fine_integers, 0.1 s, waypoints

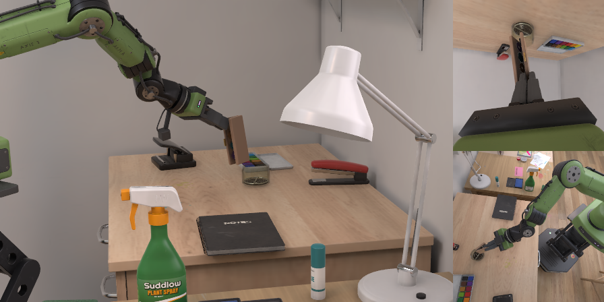R 602 -276 163, 79 -32 -52, 28 95 -16, 6. Camera -833 -1363 518, 78 58 -23, 59 -80 -3
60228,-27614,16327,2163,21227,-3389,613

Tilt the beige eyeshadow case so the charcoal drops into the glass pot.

62774,-28161,16211,2309,21244,-3507,42
